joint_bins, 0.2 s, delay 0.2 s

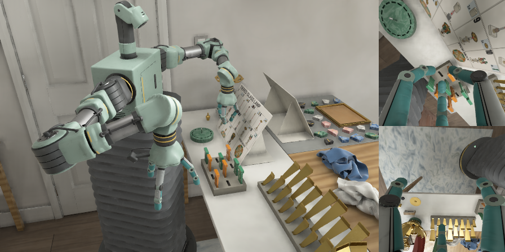R joints 112 85 -94 119 -128 133 76, 336 -451 372, 0 0 -100, 0 100 0, 142, tips 0 -82 147, 71 41 147, -71 41 147. L joints 86 62 -98 130 -130 100 63, 366 281 212, 0 1 -100, 91 41 0, 31, tips 0 24 147, 20 -11 146, -20 -12 147. Torso joints 431. Base. Camera 612 -1128 969, -26 83 -49, 96 28 -3

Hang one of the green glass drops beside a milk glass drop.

128 128 128 128 128 128 128 255 128 128 128 128 128 128 128 128 128 119 100 130 122 119 133 152 56 128 128 128 128 128 128 128 128 128 128 128 128 128
